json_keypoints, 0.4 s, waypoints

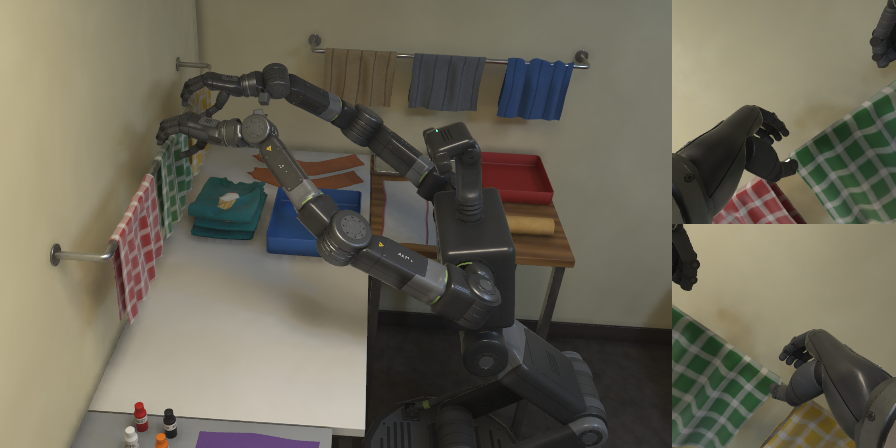R 759 -212 460, 69 10 -72, 71 10 69, 39, tips 15 20 125, 21 74 125, 4 74 125, -12 75 122, -28 77 109. L 760 3 462, 68 -10 -72, -72 11 -69, 40, tips 15 -19 125, 21 -74 125, 4 -74 125, -13 -75 122, -28 -77 109. Base. Camera 356 1482 1246, 1 -84 -55, -100 -4 4
{"right": {"points": [676.6, -223.3, 546.7, 737.7, -214.6, 439.6, 780.2, -208.9, 480.7], "thumb": [15.3, 19.6, 124.6], "index": [20.8, 73.8, 125.2], "middle": [4.2, 74.2, 125.4], "ring": [-12.0, 74.8, 121.7], "little": [-27.9, 77.3, 108.7]}, "left": {"points": [678.4, 14.6, 549.2, 738.9, 6.0, 441.8, 781.6, -0.5, 482.9], "thumb": [14.9, -19.4, 124.6], "index": [21.0, -73.9, 125.2], "middle": [3.9, -74.3, 125.1], "ring": [-12.7, -75.0, 121.7], "little": [-27.7, -76.8, 108.9]}, "base": [0.0, 0.0, 0.000]}

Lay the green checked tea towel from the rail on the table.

{"right": {"points": [717.1, -222.8, 518.4, 772.7, -215.3, 408.2, 817.4, -209.4, 447.3], "thumb": [15.4, 19.3, 124.6], "index": [20.7, 74.0, 125.2], "middle": [4.2, 73.9, 124.9], "ring": [-12.1, 75.2, 121.7]}, "left": {"points": [719.0, 12.6, 519.3, 774.8, 5.1, 409.2, 819.4, -1.2, 448.4], "thumb": [15.0, -19.2, 124.6], "middle": [3.9, -73.5, 125.8], "ring": [-12.6, -75.1, 121.6], "little": [-27.6, -76.2, 108.9]}, "base": [-0.1, 0.0, 0.000]}
